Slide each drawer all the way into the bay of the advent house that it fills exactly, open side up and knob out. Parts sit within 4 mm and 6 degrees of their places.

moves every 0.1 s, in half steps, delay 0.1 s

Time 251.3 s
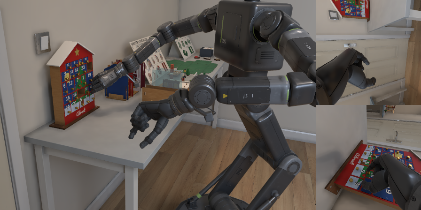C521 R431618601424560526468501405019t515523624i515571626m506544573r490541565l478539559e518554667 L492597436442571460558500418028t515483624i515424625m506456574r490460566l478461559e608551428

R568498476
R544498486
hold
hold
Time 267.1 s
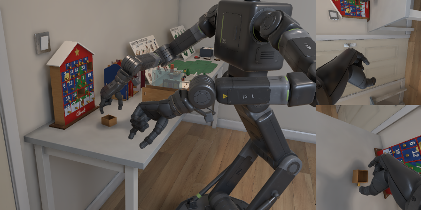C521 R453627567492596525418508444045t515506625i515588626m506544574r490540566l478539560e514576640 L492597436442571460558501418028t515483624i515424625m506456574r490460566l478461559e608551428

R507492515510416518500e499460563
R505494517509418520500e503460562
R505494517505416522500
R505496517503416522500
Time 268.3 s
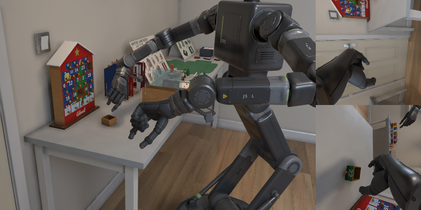C521 R453625573447580473547502412045t515506625i515588626m506544574r490540566l478539560e516565659 L492597436442571460558500418028t515483624i515424625m506456574r490460566l478461559e608551428

R498512513485426513500
R495522510485434511500
R497540505490456507500
R501538502495478504500
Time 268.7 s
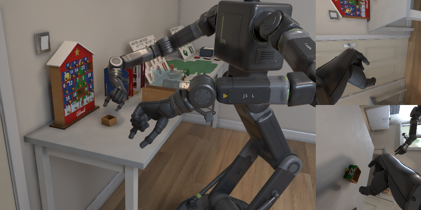C521 R453629574460572443581499441045t515506625i515588626m506544574r490540566l478539560e514572648 L492597436442571460558500418028t515483624i515424625m506456574r490460566l478461559e608551428

R502518499
hold
hold
hold
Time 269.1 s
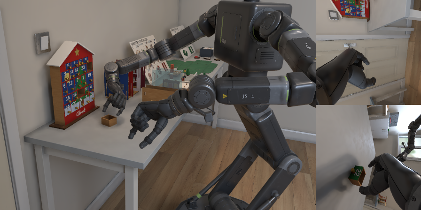C521 R453633573462571440584499446045t515506625i515588626m506544574r490540566l478539560e513573645 L492597436442571460558500418028t515483624i515424625m506456574r490460566l478461559e608551428

R500510500501504502500t500502500i500498500
R499520498501506502500t500504500i500496500
R501526497500506500500
R502524499500504500500t500503500i500496500
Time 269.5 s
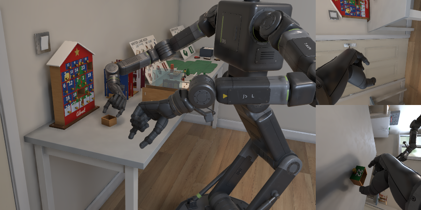C521 R452635573460571441583500444041t515508625i515585626m506544574r490540566l478539560e514574644 L492597436442571460558500418028t515483624i515424625m506456574r490460566l478461559e608551428

R503518501501504502500t500503500i500496500
R503510501t500503500i500496500
R503504501500502500500t500503500i500495500
Rt500503500i500495500
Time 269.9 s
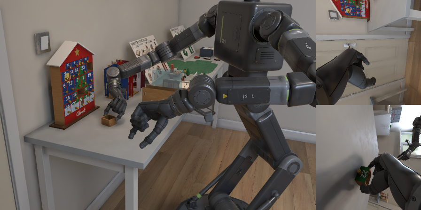C521 R453639573458570442581501442035t515512625i515581626m506544574r490540566l478539560e515576644 L492597436442571460558500418028t515483624i515424625m506456574r490460566l478461559e608551428

Rt500503500i500495500
Rt500499500i500499500
Rt501509499i501490499m500500499r500500499l500500499
R501492502t502520497i502481496m500500497r500500497l501500497
R501468502500504500500t502527495i503474494
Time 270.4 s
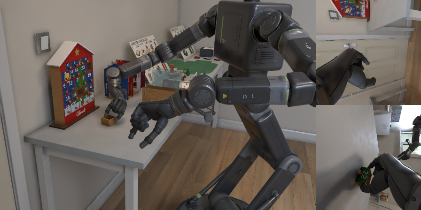C521 R453639573459571443581500442031t515514624i515576625m506544573r490540565l478539559e515576644 L492597436442571460558500418028t515483624i515424625m506456574r490460566l478461559e608551428

R499438503501510502500m500500497r500500497l501501497e506474544
R494422506499534504500t502528494i503474493m500500497r500500497e521470573
R487420511495560506500m500500497l500500498e535468585
R479432513494574506500i503474493m500500497r500500497l500500498e537468578
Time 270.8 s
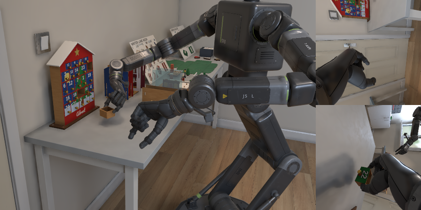C521 R450626574445570454566502425030t515515624i515575625m506544569r490540562l479540555e519570657 L492597436442571460558501418028t515483624i515424625m506456574r490460566l478461559e608551428

R473446515494574508500e519456559
R476466512494560506500m500500497r500501497l500501498e501454537
R480476509495544506500e492460521
R481486506497534503500m500500497r500501498l500501498
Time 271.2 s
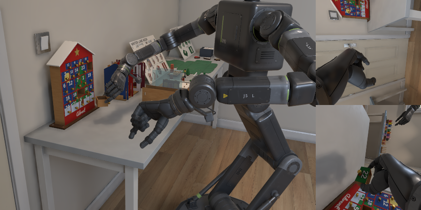C521 R445618577428566477532501405030t515515624i515575625m506544566r490541559l478541553e521563665 L492597436442571460558500418028t515483624i515424625m506456574r490460566l478461559e608551428

R482488504497532503500
R481486506497534505500m500501498r500501498l500501498e522544491
R472488511499542504500e534576475
R459488517500550506500e535590458
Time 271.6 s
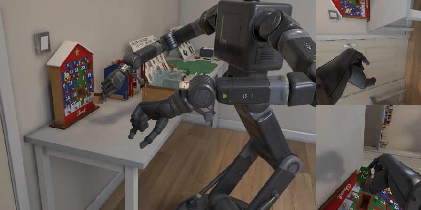C521 R440615579423563496505500400030t515515624i515575625m506545563r490542556l478542551e523568663 L492597436442571460558500418028t515483624i515424625m506456574r490460566l478461559e608551428

R450486522500552506500r500502499
R447490523500542506500
R448494521501530504500
R464498513
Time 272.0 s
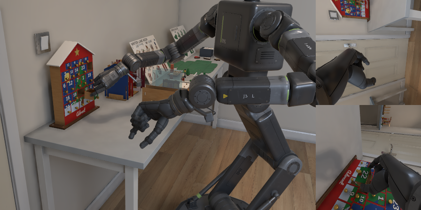C521 R430613584423561519476500403030t515515624i515575625m506545563r490543556l478542550e525580654 L492597436442571460558501418028t515483624i515424625m506456574r490460566l478461559e608551428

R487498506
hold
hold
R501498502
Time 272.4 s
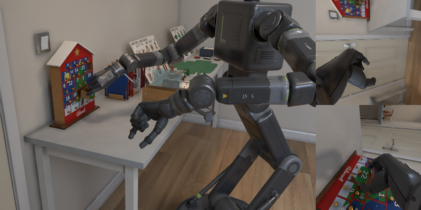C521 R428613585423561521474500403030t515515624i515575625m506545563r490543556l478542550e525580653 L492597436442571460558500418028t515483624i515424625m506456574r490460566l478461559e608551428

R493500504501500502500
R487502506
R486502509
R487502511497500499500
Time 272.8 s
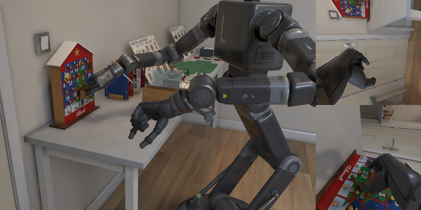C521 R426614585423560521474500403030t515515624i515575625m506545563r490543556l478542550e524580652 L492597436442571460558500418028t515483624i515424625m506456574r490460566l478461559e608551428

R476494510494508487500
R466486506492516475500
R472486505493514479500
R490494501
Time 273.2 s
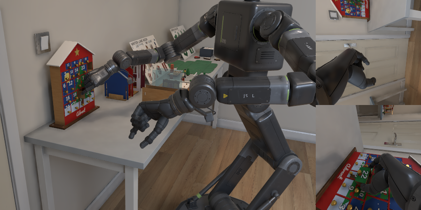C521 R421613587432569524467500406030t515515624i515576625m506545563r490543556l478542550e518576649 L492597436442571460558500418028t515483624i515424625m506456574r490460566l478461559e608551428

hold
hold
hold
hold
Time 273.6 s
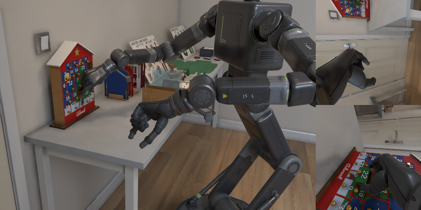C521 R421613587433570524466500406030t515515624i515576625m506545563r490543556l478542550e518576649 L492597436442571460558500418028t515483624i515424625m506456574r490460566l478461559e608551428

hold
R503498501
hold
R503498501
hold
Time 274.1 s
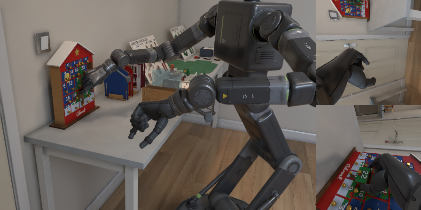C521 R421613587433570524466500406030t515515624i515576625m506545563r490543556l478542550e518576649 L492597436442571460558500418028t515483624i515424625m506456574r490460566l478461559e608551428

hold
R491498505t501514498i502486498
R482498508499500498500t499500500i500499500
R485498507t500499500i500501500
R495498504500500500500t500499500i500501500
Rt500499500i500502500
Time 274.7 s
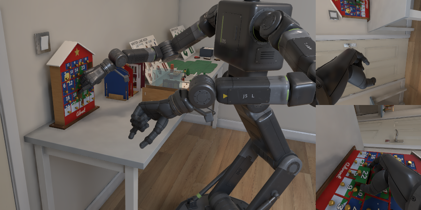C521 R418613587433571524466500406033t514513624i515577626m506545563r490543556l478542550e517575648 L492597436442571460558500418028t515483624i515424625m506456574r490460566l478461559e608551428

R504498501t500498500i500502500
R514500498t501494500i500508500m500499504r500498504l500499503
R529502497t501496500i500506500m500500506
R555514508t500498500m500500506r500498507l501498506
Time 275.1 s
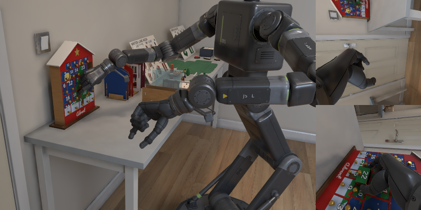C521 R420613587433570524466500406040t515509625i515583626m506544565r490542558l478541552e518576649 L492597436442571460558500418028t515483624i515424625m506456574r490460566l478461559e608551428

R572524523m500500506r500500504l501499503
R555522535t500501500m500499505r500500504l501498503
R518510536m500499504l501499503
R484506530r500500502
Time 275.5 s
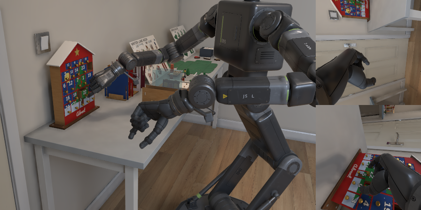C521 R431617591433570524466500406041t515508624i515585626m506544573r490541563l479539557e526578657 L492597436442571460558501418028t515483624i515424625m506456574r490460566l478461559e608551428

R465502522l500500502
R463498516r500499501
R476498510
R489498506r500499501
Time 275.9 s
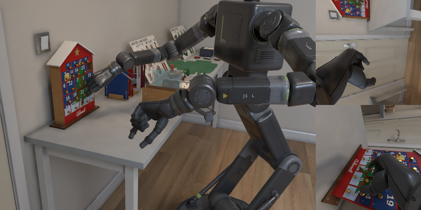C521 R425618595433570524466500406040t515509624i515585626m506543574r490541565l479539559e523576656 L492597436442571460558500418028t515483624i515424625m506456574r490460566l478461559e608551428

R499496503500504500500
R521486502500516494500
R546472506498532488500
R559442534496550480500
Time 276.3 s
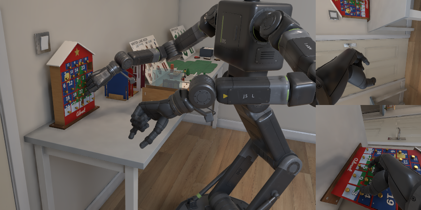C521 R427616596437572528460501408040t515509624i515585626m506543574r490540566l479539559e524577656 L492597436442571460558500418028t515483624i515424625m506456574r490460566l478461559e608551428

R558418565492564473500
R552406591489568472500
R547412603488566475500
R542418613486564475500
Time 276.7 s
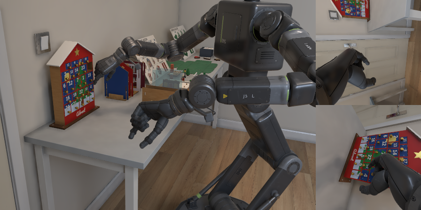C521 R439601610466583544426506433040t515509624i515585626m506543574r490540566l479539559e525574661 L492597436442571460558501418028t515483624i515424625m506456574r490460566l478461559e608551428

R539426618484564476500
R539432624481564479500
R540442628479562481500
R543452635478560484500
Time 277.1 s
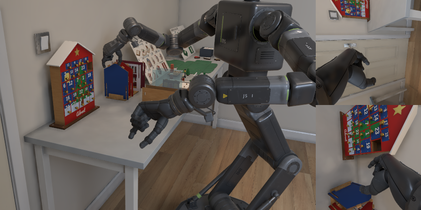C521 R448587634499591541405512470040t515509624i515585626m506543574r490540566l479539559e528567669 L492597436442571460558501418028t515483624i515424625m506456574r490460566l478461559e608551428

R542462640477560486500
R542474640476560491500
R541484642477560493500
R541500642477556495500
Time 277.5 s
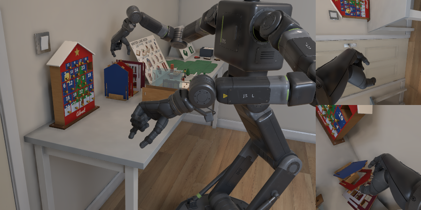C521 R457581661520596520402518509040t515509624i515585626m506543574r490540566l479539559e538560680 L492597436442571460558501418028t515483624i515424625m506456574r490460566l478461559e608551428

R540514640478554496500
R542530638479552498500e550522512
R540544632480548502500
R537566625486536502500
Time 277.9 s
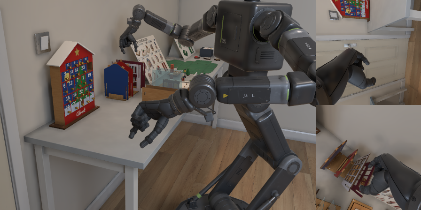C521 R466585688524597495412524541040t515509624i515585626m506543574r490540566l479539559e549563684 L492597436442571460558501418028t515483624i515424625m506456574r490460566l478461559e608551428

R534582613492524501500
R527600592
R520614571
R513626540503500501500
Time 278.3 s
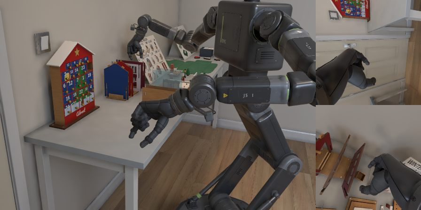C521 R472602710522596485419527552040t515509624i515585626m506543574r490540566l479539559e554569682 L492596436442571460558500418028t515483624i515424625m506456574r490460566l478461559e608551428

R505630515
R500618500
R499594496
R498554494
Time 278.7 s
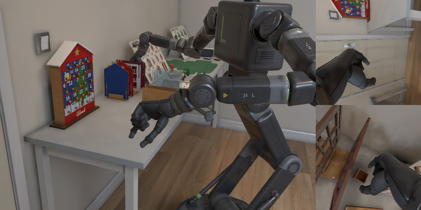C521 R474626714522596486419526552040t515509624i515585626m506543574r490540566l479539559e554576677 L492596436442571460558500418028t515483624i515424625m506456574r490460566l478461559e608551428

hold
R499500498
hold
hold
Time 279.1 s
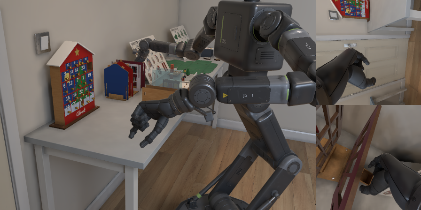C521 R473631714522597486419526552040t515509624i515585626m506543574r490540566l479539559e554577676 L492596436442571460558500418028t515483624i515424625m506456574r490460566l478461559e608551428

hold
hold
R497498497
hold
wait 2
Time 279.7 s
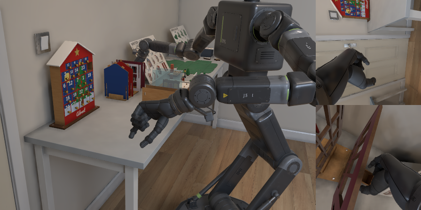C521 R473631713522597486419526552040t515509624i515585626m506543574r490540566l479539559e554577676 L492596436442571460558500418028t515483624i515424625m506456574r490460566l478461559e608551428

R498508501t500504500i500496500
R498518501
R497526499t500504500i500496500
R497524499t500504500i500495500
R497520499500498500500i500495500
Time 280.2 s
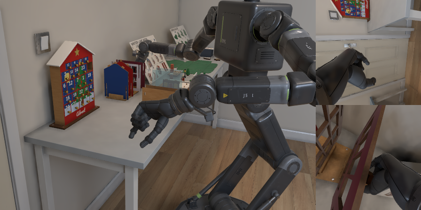C521 R473635714522597486418526552034t515513624i515581626m506543574r490540566l479539559e553578675 L492596436442571460558500418028t515483624i515424625m506456574r490460566l478461559e608551428

R499512498t500503500i500495500
R499504498t500504500i500494500
R500500500t500504500i500494500
Rt500501500i500498500
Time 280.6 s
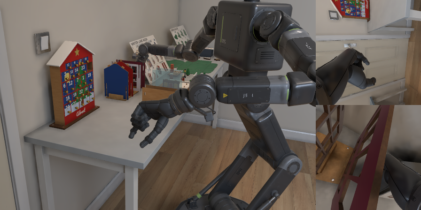C521 R473638714522597486418526551028t515516625i515574626m506543574r490540566l479539559e552579674 L492596436442571460558500418028t515483624i515424625m506456574r490460566l478461559e608551428

Rt501506499i501494499m500500499r500500499l500500499
Rt501512498i501489497m500500497r500500497l501500498
R499492498t501515498i501486497l501500497
R499456498m500500497r500500497
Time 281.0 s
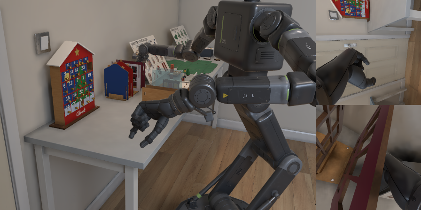C521 R473638714522597486418526551026t515517624i515573625m506543572r490540564l479539558e552579674 L492596436442571460558500418028t515483624i515424625m506456574r490460566l478461559e608551428

R500416500t501515497i502485497m500500497r500500497l501500497
R500384500m500500497
R501374497m500500497r500500497l500500498
R499366498t500514498m500500497l500500498
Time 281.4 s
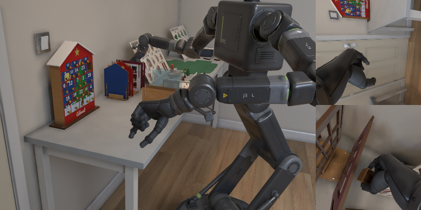C521 R472621714522597487418525551025t515518624i515573625m506543568r491540561l480539555e554575678 L492596436442571460558500418028t515483624i515424625m506456574r490460566l478461559e608551428

R499362496m500500497r499500497
R494360481
R491366457t501514498m500501498r500501498l500501499e482446522
R482386422
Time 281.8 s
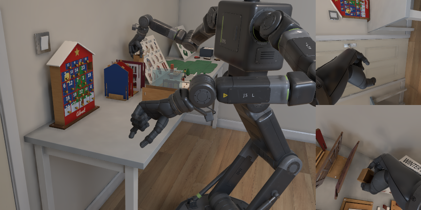C521 R471590710521597487418525551025t515518624i515573625m506544565r490540558l479539553e552563684 L492596437442571460558500418028t515483624i515424625m506456574r490460566l478461559e608551428

R477414394499502498500
R472444372499504498500m500501499r499501499l500501499
R469464361500506500500e466474500
R467484357498506501500e468460504
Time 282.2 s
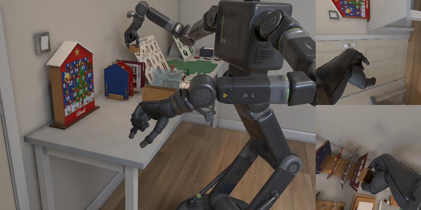C521 R467577689522597487419526553026t515518624i515573625m506545563r490541557l479540552e548559685 L492597436442571460558500418028t515483624i515424625m506456574r490460566l478461559e608551428

R468498359497508499500t502514498r500502499l500501499e460460498
R468510359497508499500e442490476
R468520359498508501500e433510460
R467528355498508501500e430518451
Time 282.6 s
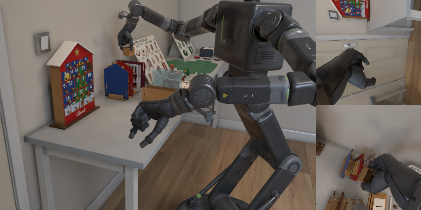C521 R460578657522597485423526558026t515518624i515573625m506545563r490543556l478542551e535554681 L492597436442571460558500418028t515483624i515424625m506456574r490460566l478461559e608551428

R468532359498508501500e427518441
R469538363498508501500e430528432
R469542363498508501500e432528425
R471548369498508501500e437526421
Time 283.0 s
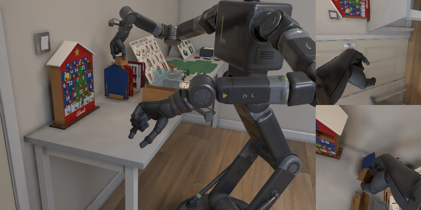C521 R454585632521597484426526562026t515518624i515573625m506545563r490543556l478542551e524558672 L492597436442571460558500418028t515483624i515424625m506456574r490460566l478461559e608551428

R472554371500508500500e443530411
R472560372501510502500
R473564374501510502500
R473570376498508501500
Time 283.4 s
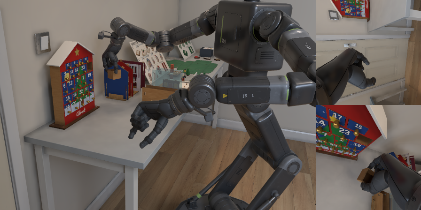C521 R447598602519597483430526567026t515518624i515573625m506545563r490543556l478542551e510566648 L492597436442571460558500418028t515483624i515424625m506456574r490460566l478461559e608551428

R476572384498508501500
R477580388499510503500
R479590393501510502500
R483606413501510502500
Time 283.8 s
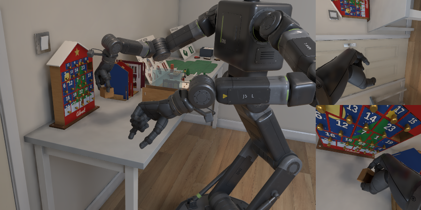C521 R442615579518597481435526571026t515518624i515573625m506545563r490543556l478542551e506571626 L492597436442571460558500418028t515483624i515424625m506456574r490460566l478461559e608551428

R488614435498510501500
R494606468
R499584492
R502548506501500502500
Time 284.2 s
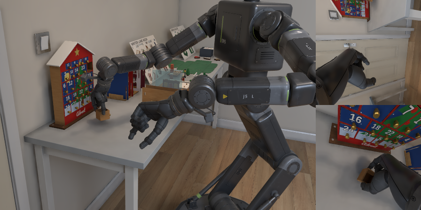C521 R440636569518596480438526574026t515518624i515573625m506545563r490543556l478542551e508576612 L492597436442571460558501418028t515483624i515424625m506456574r490460566l478461559e608551428

R502516506
hold
R501500504
hold
Rt500507499i500492499
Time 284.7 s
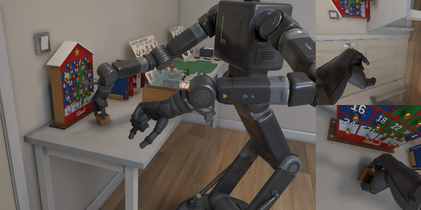C521 R440638570517597481438526574026t515518624i515573625m506545563r490543556l478542551e508576612 L492597436442571460558501418028t515483624i515424625m506456574r490460566l478461559e608551428

R501500504498502501500t500501500i500501500
Rt500499500
R501498502500500500500t500499500i500502500
Rt500498500i500502500
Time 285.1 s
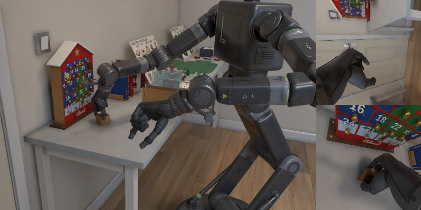C521 R440638570517597480438526574029t515516624i515575625m506545563r490543556l478542551e509577612 L492597436442571460558500418028t515483624i515424625m506456574r490460566l478461559e608551428

Rt500498500i500503500
R501476502t500493500i500508500m500499504r500499504l500499503
R501442502t500495500m500500506
R502426506499488496500m500500506r500498507l501498506
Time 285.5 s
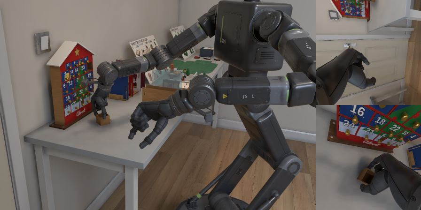C521 R440633570517597480438526574038t515510624i515582625m506544567r490542559l478541553e508576613 L492597436442571460558501418028t515483624i515424625m506456574r490460566l478461559e608551428

R506440506498464488500m500500506l501499503
R504464507499442484500m500499505r500501503
R503482503498426482500r500500502l500500502
R503494501497418484500r500500502
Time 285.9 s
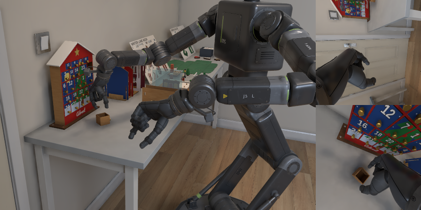C521 R441625571532594489419533548039t515509624i515584625m506544573r490541564l479540557e505572618 L492597436442571460558500418028t515483624i515424625m506456574r490460566l478461559e608551428

R503498501496414487500m500500501e490482522
R505500503495414491500r500499501l500500502
R505498503492414496500r500499501
R507498502492412501500
